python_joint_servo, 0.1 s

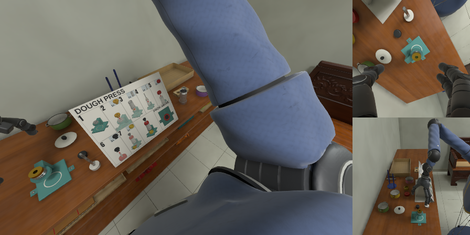R joints 128 -2 -98 112 -61 17 58, 533 298 1016, 17 19 -97, -87 48 -6, 135, tips 0 -79 177, 15 78 178, -15 78 179. Torso joints 536. Base. Camera 123 -43 1353, 58 -36 -73, -52 -85 0
arm.servo_j([2.231, -0.029, -1.710, 1.954, -1.066, 0.304, 1.017])
arm.gripper.move(0.135)
arm.move_thumb(0.000, -0.079, 0.177)
arm.move_index(0.015, 0.078, 0.178)
arm.move_middle(-0.015, 0.078, 0.179)
torso.move(0.536)
base.move(0.000, 0.000, 0.000)

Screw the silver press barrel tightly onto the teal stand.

arm.servo_j([2.280, 0.059, -1.685, 2.016, -1.065, 0.299, 0.931])
arm.gripper.move(0.119)
arm.move_thumb(0.000, -0.073, 0.177)
arm.move_index(0.015, 0.066, 0.178)
arm.move_middle(-0.015, 0.067, 0.179)
